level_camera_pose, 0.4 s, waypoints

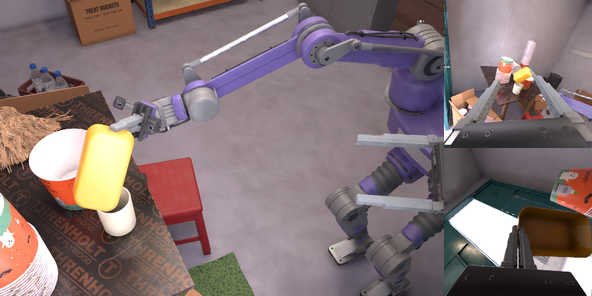R -219 592 606, -27 -52 -81, -33 84 -43, 2. L 204 471 399, -99 7 16, 12 -38 92, 80. Camera 851, -1 73 69, 100 1 0
R445648401473448419467584457002 L551618350401507516512462592080

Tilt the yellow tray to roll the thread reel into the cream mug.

R445648401473448419467584457000
